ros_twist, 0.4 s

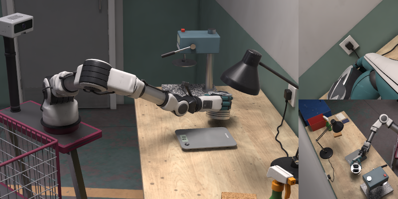R 694 -629 116, 91 35 -22, 36 -93 2, 84, tips 14 1 126, 20 106 123, 1 93 126, -14 98 122. Camera -971 -1700 894, 70 61 -37, 66 -75 1

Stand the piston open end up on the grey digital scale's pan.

twist: {linear: {x: -0.012, y: -0.004, z: 0.004}, angular: {x: 0.00, y: 0.00, z: 0.00}}
gripper: {position: 0.068}
thumb: {thumb_x: 0.000, thumb_y: 0.000, thumb_z: 0.000}
index: {index_x: 0.000, index_y: 0.000, index_z: 0.000}
middle: {middle_x: 0.000, middle_y: 0.000, middle_z: 0.000}
ring: {ring_x: 0.000, ring_y: 0.000, ring_z: 0.000}
